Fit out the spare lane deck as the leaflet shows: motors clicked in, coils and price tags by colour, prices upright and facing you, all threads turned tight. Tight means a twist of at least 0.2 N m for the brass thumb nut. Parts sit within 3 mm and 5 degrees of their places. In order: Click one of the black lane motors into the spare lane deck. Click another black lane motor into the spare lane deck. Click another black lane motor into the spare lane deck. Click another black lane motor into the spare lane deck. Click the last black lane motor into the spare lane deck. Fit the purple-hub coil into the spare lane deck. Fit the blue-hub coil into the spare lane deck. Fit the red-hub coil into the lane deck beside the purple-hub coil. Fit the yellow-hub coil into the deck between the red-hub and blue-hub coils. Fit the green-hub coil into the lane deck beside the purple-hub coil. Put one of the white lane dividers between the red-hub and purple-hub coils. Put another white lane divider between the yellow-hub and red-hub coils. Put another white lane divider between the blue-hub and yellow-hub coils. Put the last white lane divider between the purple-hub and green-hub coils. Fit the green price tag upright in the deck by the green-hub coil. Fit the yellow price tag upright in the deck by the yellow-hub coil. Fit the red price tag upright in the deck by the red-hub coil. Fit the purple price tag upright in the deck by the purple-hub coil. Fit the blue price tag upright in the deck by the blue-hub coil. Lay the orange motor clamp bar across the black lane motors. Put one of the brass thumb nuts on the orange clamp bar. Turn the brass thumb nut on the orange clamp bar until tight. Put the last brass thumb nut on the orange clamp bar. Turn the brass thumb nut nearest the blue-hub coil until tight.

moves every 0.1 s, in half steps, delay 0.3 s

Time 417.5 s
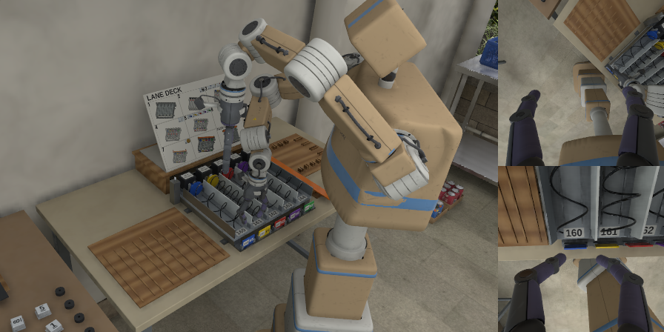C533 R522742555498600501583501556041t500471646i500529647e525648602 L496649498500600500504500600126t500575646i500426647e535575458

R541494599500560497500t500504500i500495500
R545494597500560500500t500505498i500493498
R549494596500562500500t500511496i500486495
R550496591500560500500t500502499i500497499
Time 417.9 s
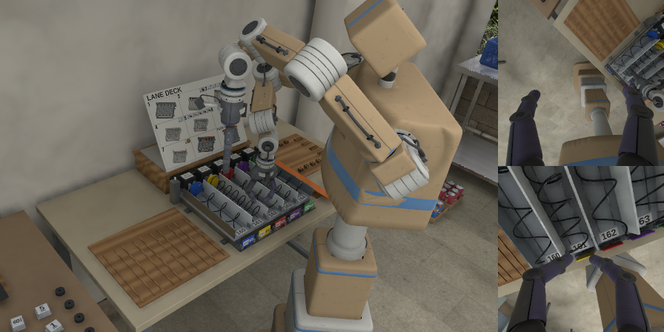C533 R530740576500600501598500519023t500480646i500519646e529645622 L497649498500600500504500600126t500575646i500426647e535575458

R551496589500560497500t500506499i500492498
R553494585499558498500t500498502i500502502
R548498569500550500500t500496502i500506503
R538508549500538500500
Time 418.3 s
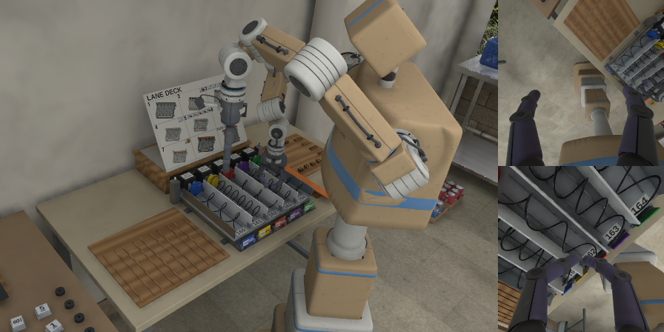C533 R540739595500600500597500475008t500487644i500511644e543645642 L497649498500600500504500600126t500575646i500426647e535575458

R524510527502522499500
hold
hold
hold
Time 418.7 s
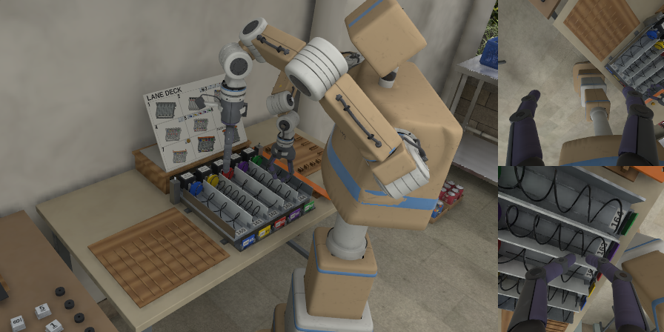C533 R548741607500600500586500449017t500483646i500516646e556644653 L497649498500600500504500600126t500575646i500426647e535576458

hold
hold
hold
R502498496
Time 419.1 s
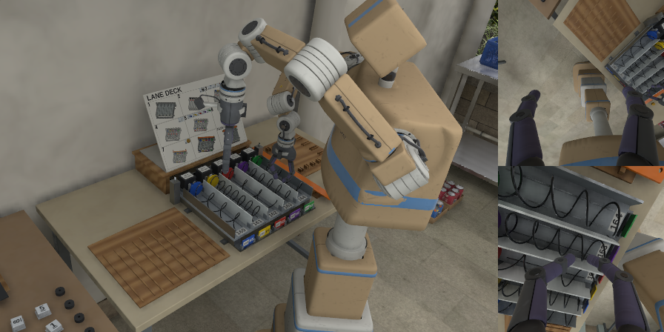C533 R548741607500600500586500448018t500483646i500517647e556644653 L496649498500600500504500600126t500575646i500426647e535576458

hold
hold
R503496498
hold
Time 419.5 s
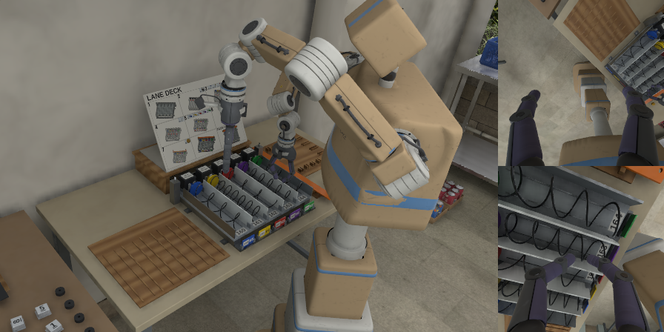C533 R548741607500600500586500448018t500483646i500517647e555644652 L497649498500600500504500600126t500575646i500426647e535576458

hold
hold
hold
R502496516500488500500t500490500i500510500
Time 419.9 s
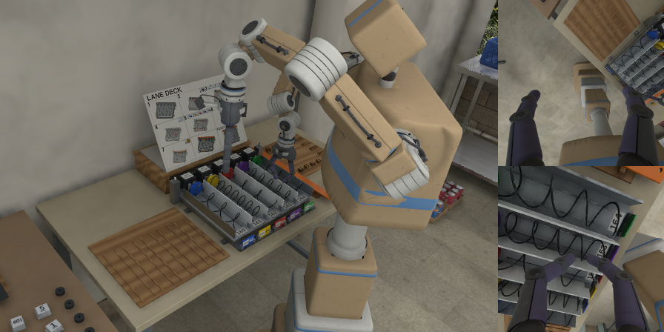C533 R548741607500600500586500448018t500483646i500517647e556644653 L497649498500600500504500600126t500575646i500426647e535576458

R502494539500474500500t500483500i500517500
R504496568500458500500
R508496585501446502500t500491500
R515496595501436502500
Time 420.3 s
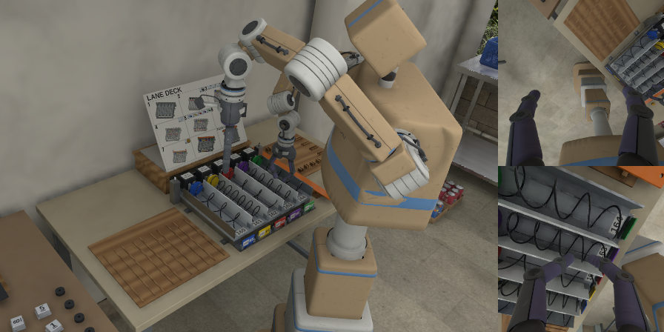C533 R548741612501600500591500459040t500471646i500527647e559642655 L496649498500600500504500600126t500575646i500426647e535576458

R523496591500434500500
R530498588500434500500
R536498589500434500500
R542498587500436500500
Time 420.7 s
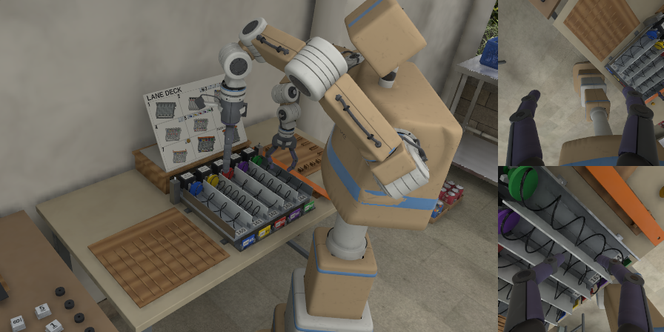C533 R551741631500600500600500501051t500466646i500534647e576636663 L497649498500600500504500600126t500575646i500426647e535576458

R544502583500438500500
R542520574501442502500
R536542563501450502500
R530562552500458500500
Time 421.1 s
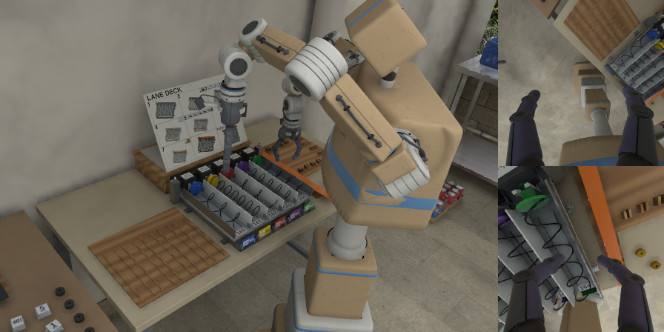C533 R558741647501600500592500540052t500466646i500534647e591631666 L497649498500600500504500600126t500575646i500426647e535576458

R523570540500468500500
R514564522501482502500
R508554507501492502500
R503530498
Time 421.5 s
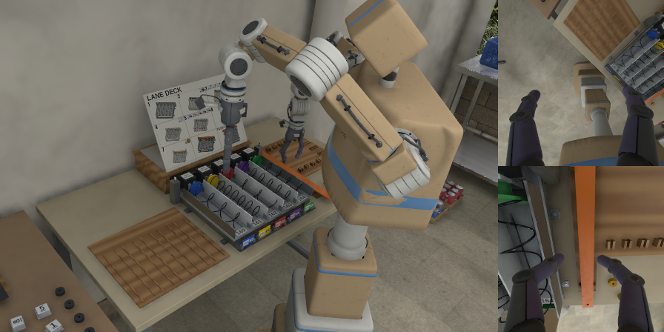C533 R565755660501600500575500567052t500466646i500534647e590634665 L496649498500600500504500600126t500575646i500426647e535576458

hold
hold
hold
R502512499t500505500i500495500
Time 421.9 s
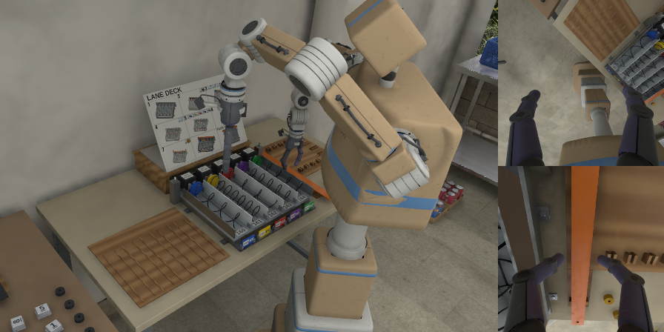C533 R565761660500600500573500568052t500466646i500534647e585638664 L497649498500600500504500600126t500575646i500426647e535576458

R501526502
R502528499t500505500i500495500
R502522499t500505500i500495500
R502510496t500505500i500495500
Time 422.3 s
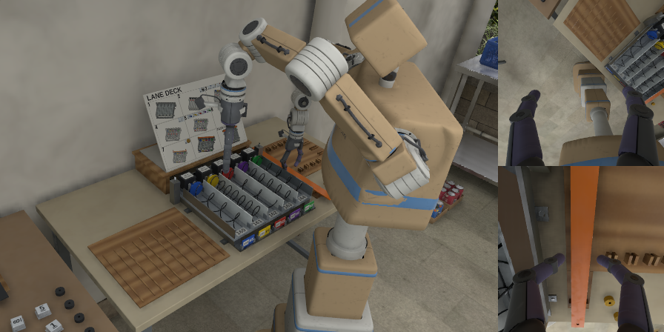C533 R565764660500600500573500568046t500469646i500531647e583640664 L497649498500600500504500600126t500575646i500426647e535576458

Rt500505500i500495500
Rt500505500i500495500
R502498499t500499500i500495500
Rt500506498i500491497
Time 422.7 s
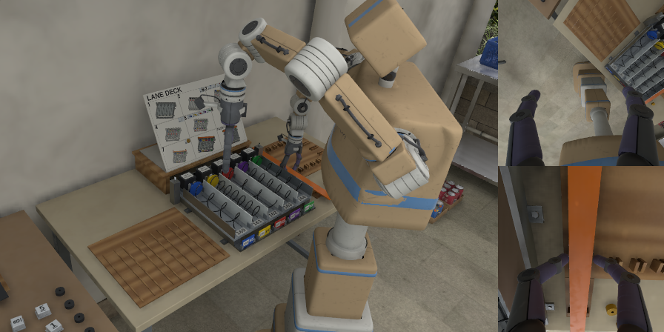C533 R565767660500600500573500568035t500474646i500526647e581643663 L497649498500600500504500600126t500575646i500426647e535576458

Rt500518493i500473489
Rt500530487i500460479
Rt500532485i500457476
Rt500532485i500457476
Ri500457475
R503484498
R503466498
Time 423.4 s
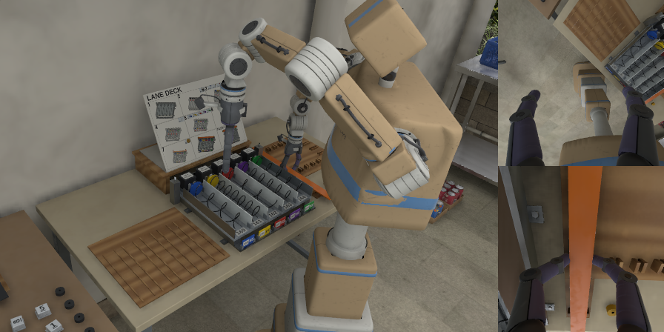C533 R565768660500600500573500568029t500477645i500523646e581643663 L497649498500600500504500600126t500575646i500426647e535576458

R502442499
R499420498
R492414496500506500500
R477422493500516500500
R460432491500526500500
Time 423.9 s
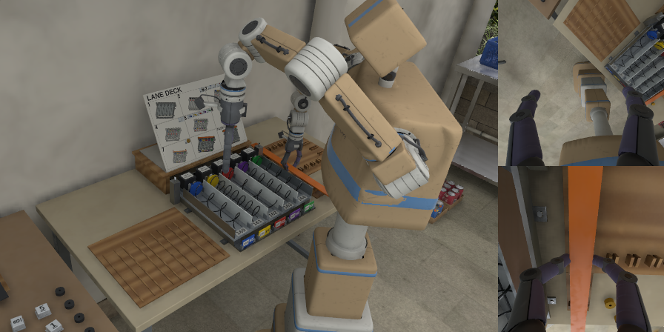C533 R565760660500600500573500568029t500477645i500523646e588636665 L497649498500600500504500600126t500575646i500426647e535576457

R447436488500532500500
R441444485500536500500
R438454485500540500500
R434468483500542500500
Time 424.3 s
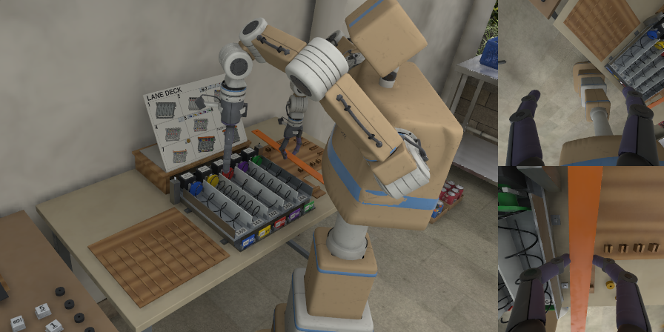C533 R559745659500600500582500558029t500477645i500523646e592630666 L497649498500600500504500600126t500575646i500426647e535576458

R431480483500544500500
R430490481500542500500
R431494480500542500500
R433496479500542500500e431512483
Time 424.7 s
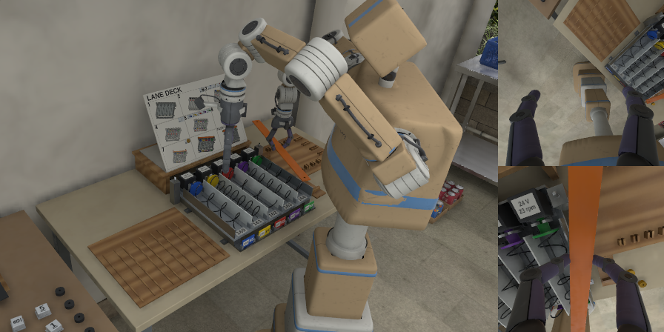C533 R545737657500600500595500533029t500477645i500523646e585632665 L497649498500600500504500600126t500575646i500426647e535576458

R432496477500544500500
R433494476501542502500
R435496475501542502500
R434496473501542502500
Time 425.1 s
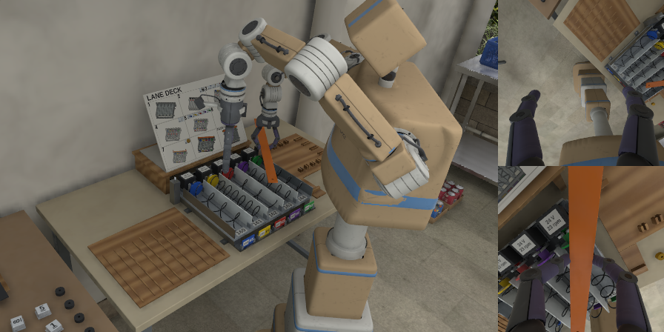C533 R531737653500600500600500503029t500477645i500523646e572635662 L497649498500600500504500600126t500575646i500426647e535575457

R432496471500542500500
R432494471500542500500
R434494470501540502500
R436494469501540502500
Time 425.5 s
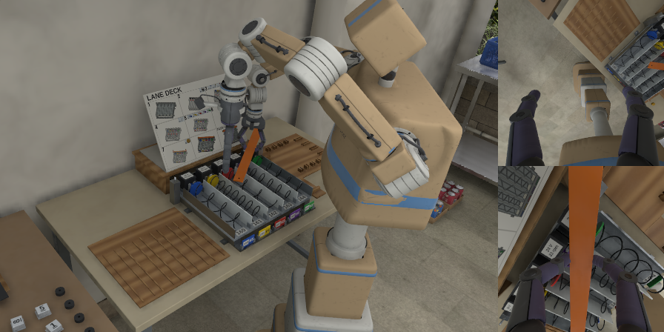C533 R516737648500600500596500472029t500477645i500523646e559638656 L497649498500600500504500600126t500575646i500426647e535575457

R434494467501542502500
R438496469500540500500
R444500473500536500500
R458508479501526502500
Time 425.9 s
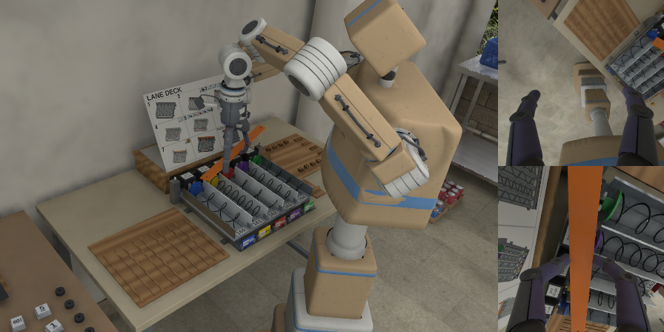C533 R502737643500600500584500446029t500477645i500523646e547640647 L496649498500600500504500600126t500575646i500426647e535575457

R476518486501516502500
R491520492501508502500
hold
hold
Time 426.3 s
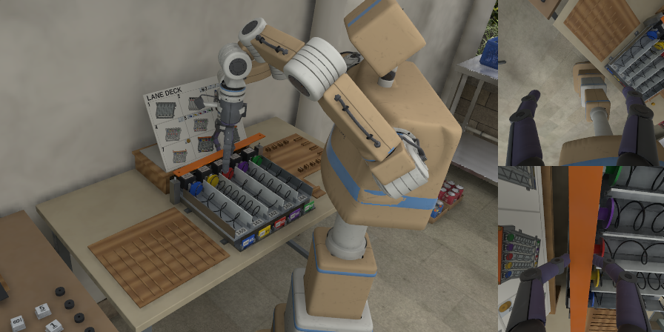C533 R491738638500600500569500428029t500477645i500523646e538644637 L496649498500600500504500600126t500575646i500426647e535575457

hold
hold
hold
hold
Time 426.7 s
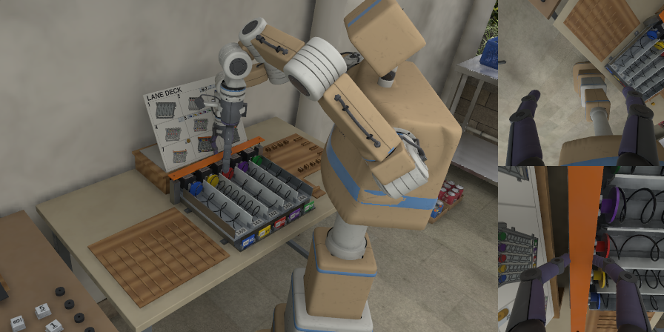C533 R490741638500600500568500427029t500477645i500523646e538645636 L497649498500600500504500600126t500575646i500426647e535575457

R506494498
hold
hold
R505494496
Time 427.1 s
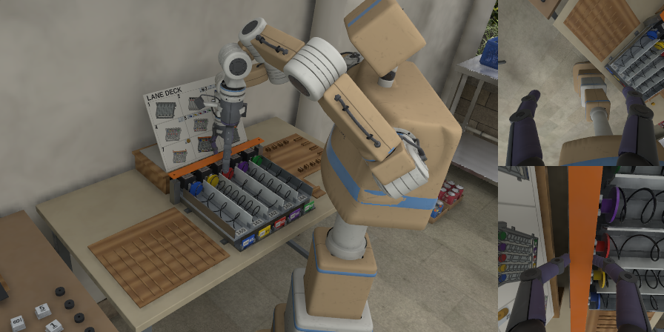C533 R490741638500600500568500427029t500477645i500523646e538645636 L496649498500600500504500600126t500575646i500426647e535575457

hold
hold
R504504499498500501500
R506512501497500502500
R504512502
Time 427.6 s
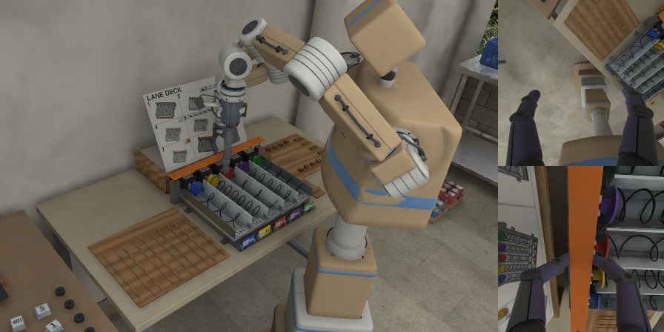C533 R490741638500600500568500427029t500477645i500523646e538645636 L497649498500600500504500600126t500575646i500426647e535575457

R501502502500500503500
R504496499
R509496498
R509496495
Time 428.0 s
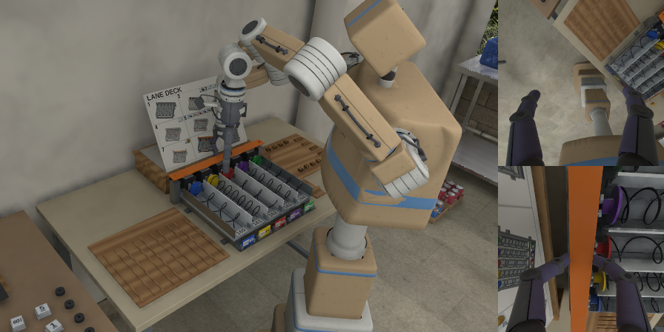C533 R490744638498600499568500427029t500477645i500523646e538646636 L497649498500600500504500600126t500575646i500426647e535575457

R508496491
R505496491
R502496493
R498496494
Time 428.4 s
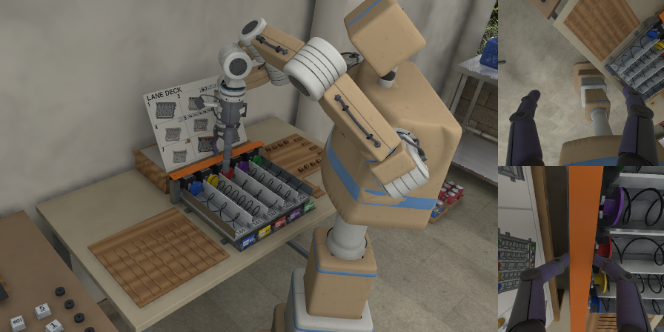C533 R491744638498600499568500427029t500477645i500523646e539646637 L497649498500600500504500600126t500575646i500426647e535575457

R498496497
R498494501
R501494502
R503496498
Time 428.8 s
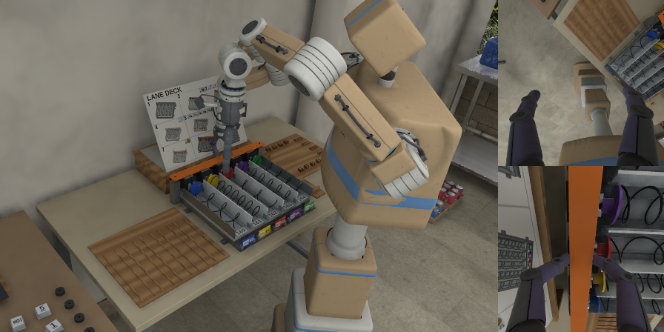C533 R490744638498600499568500427029t500477645i500523646e539647636 L497649498500600500504500600126t500575646i500426647e535575457

R505496496
R508498494
R508498494
R506500495504500505500
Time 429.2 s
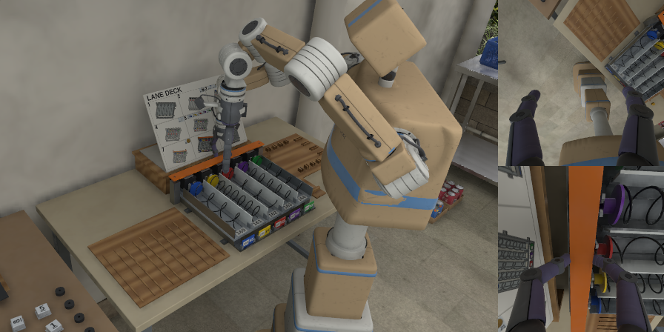C533 R490745638498600499568500427029t500477645i500523646e539647636 L497649498500600500504500600126t500575646i500426647e535575457

R503500498509500508500
R503502498511500511500
R505502496511500511500
R505500496509500508500
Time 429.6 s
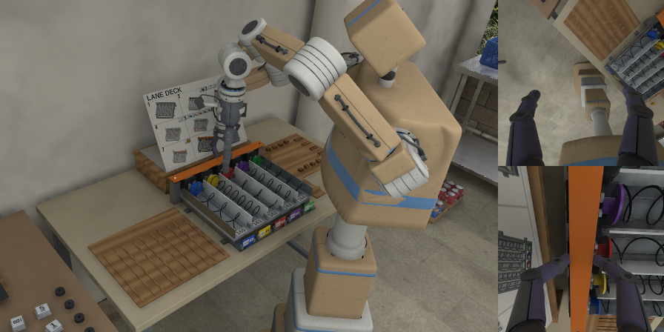C533 R490746638495600502568504427029t500477645i500523646e541647638 L496649498500600500504500600126t500575646i500426647e535575457

hold
hold
hold
hold
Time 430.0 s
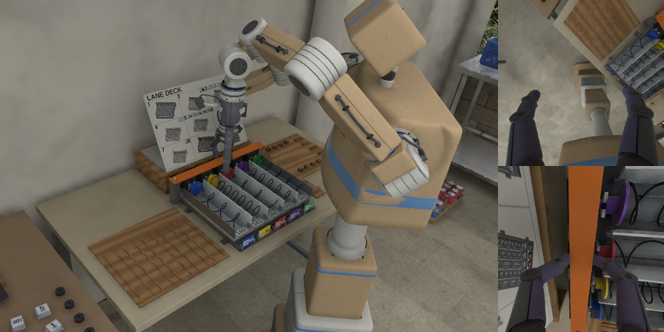C533 R491747638490599508567512427029t500477645i500523646e543648641 L497649498500600500504500600126t500575646i500426647e535575457

R502496499
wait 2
R502498499t500524490i500465484
Rt500508497i500487496
Rt500499500i500501500
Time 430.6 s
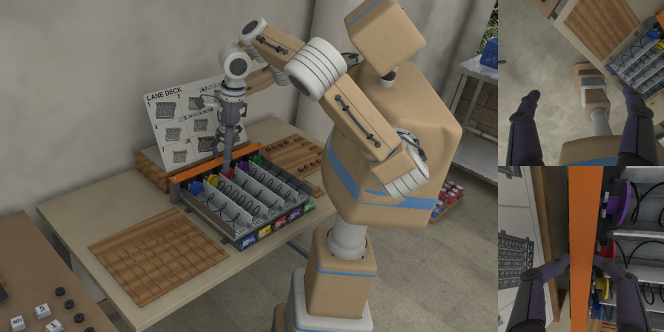C533 R491747638490599507568512427029t500477645i500523646e543648641 L497649498500600500504500600126t500575646i500426647e535575457

R502494499t500497500i500503500
R503480498t500495500i500504500
R505462496t500493500i500506500
R511446494500500500500
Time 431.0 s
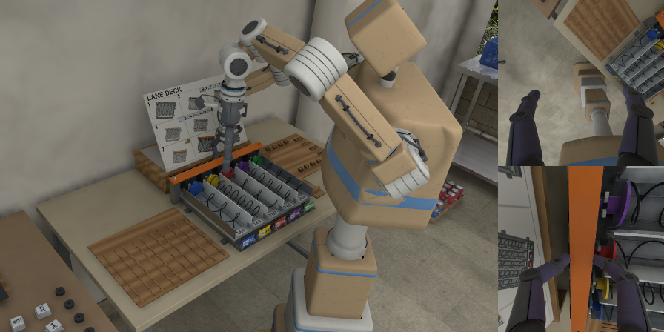C533 R490746638490599507568512427034t500475646i500525646e543648641 L497649498500600500504500600126t500575646i500426647e535575458

R521438491498500497500
R543434480495500494500
R564434471493500491500
R574438468493500488500e525466529
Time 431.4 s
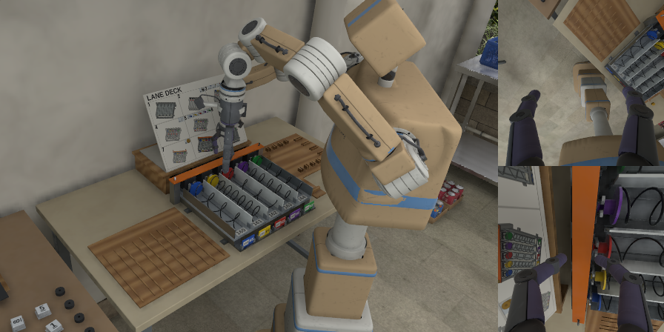C533 R492737637490599507567512427046t500469646i500531646e545643645 L497649498500600500504500600126t500575646i500426647e535575457

R574440468493500488500e522458526
R562452472494500489500e512462516
R545466480494500492500e509468511
R524482489
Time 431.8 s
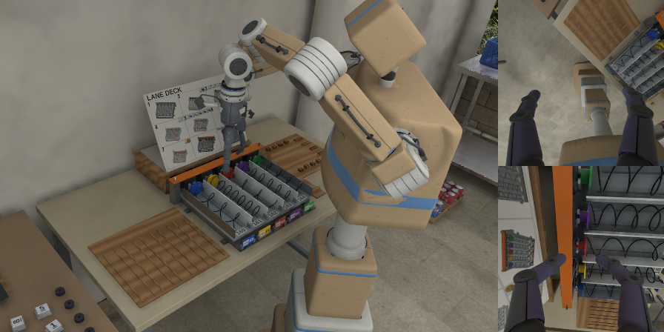C533 R505725632496600503568504427046t500468646i500531646e552636652 L497649498500600500504500600126t500575646i500426647e535575458

hold
hold
hold
B500500499
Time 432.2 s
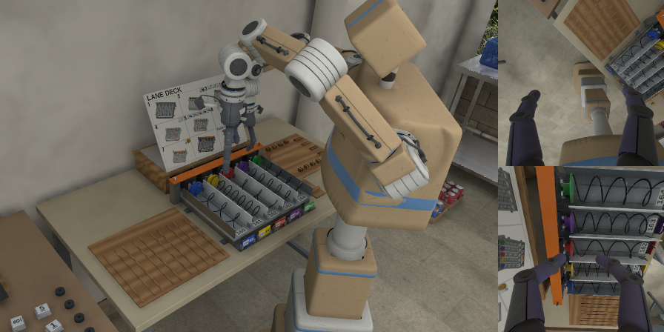C533 R511721629499600500568500427046t500468646i500531646e554632654 L497649498500600500504500600126t500575646i500426647e536576458

B502500492
B506500480
B511500464
B515500450
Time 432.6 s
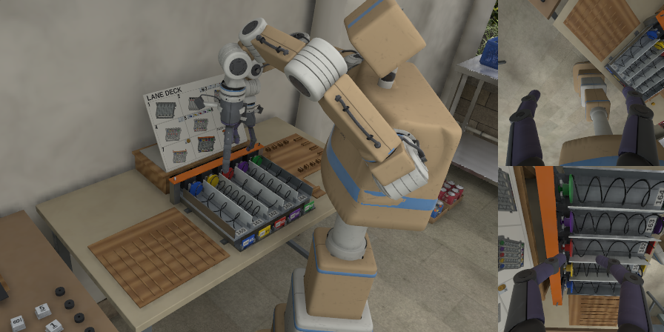C533 R511721630500600500568500426046t500468646i500531646e554632654 L496649499500600500505500600126t500575646i500426647e535576458

B518500439
B520500430
B522500424
B523500422
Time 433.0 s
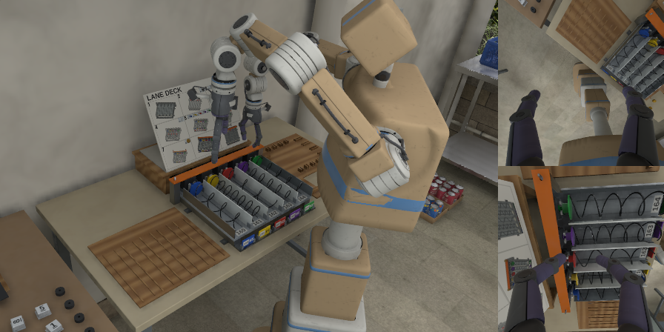C533 R520721640500600500557500418046t500468646i500531646e566632659 L488649513500600500517500598126t500575646i500426647e521576468

B522499424
B520499430
B518500438
B514500451
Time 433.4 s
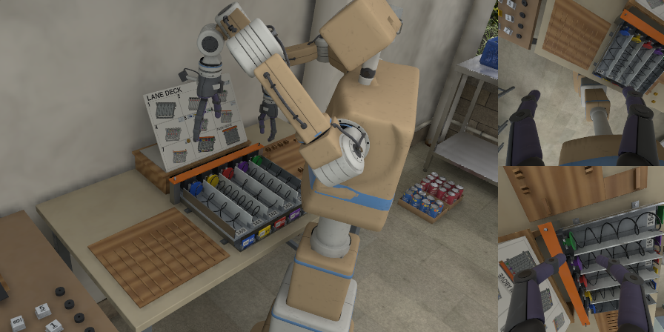C533 R538721654500600500539500408046t500468646i500531646e587632663 L480649536500600499538500592126t500575646i500426647e503576485

B511500462
B506500478
hold
hold
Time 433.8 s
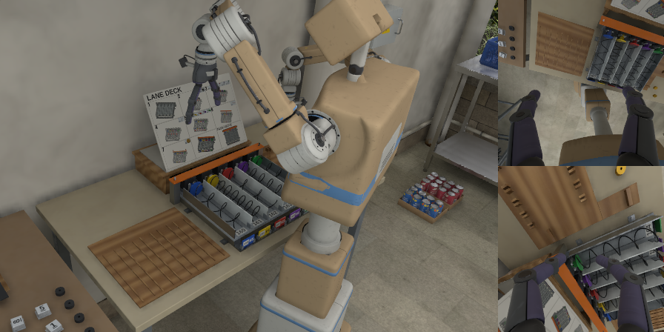C533 R553721662500600500524500403046t500468646i500531646e602631663 L477649554500600499552500586126t500575646i500426647e492576500

hold
hold
hold
R524508494500496500500
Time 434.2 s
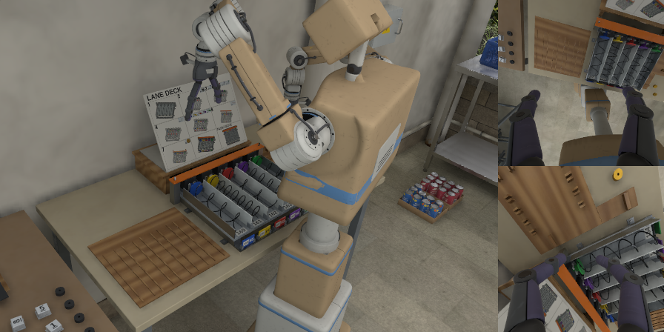C533 R554721662500600500523500403046t500468646i500531646e604631663 L477649556500600500553500585126t500575646i500426647e491576501

R553518490500490500500
R586532484500482500500
R609542481500478500500
R617546478500476500500
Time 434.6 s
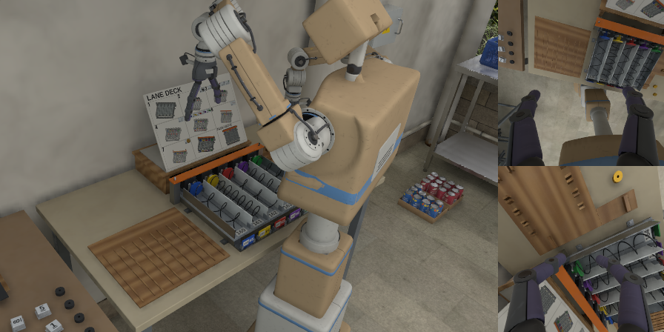C533 R559723662500600500526500403046t500468646i500531646e608632663 L477649556500600499553500585126t500575646i500426647e491576501

R618548477500476500500
R616550474500476500500
R616550471500474500500
R613550466501474502500
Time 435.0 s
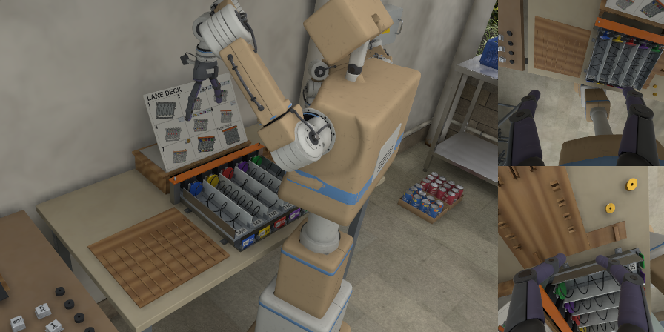C533 R581733658500600500541500409046t500468646i500531646e627634660 L477649556500600500553500585126t500575646i500426647e491576501

R613550460501474502500
R610550453500476500500
R599550449500478500500
R574554458501482502500
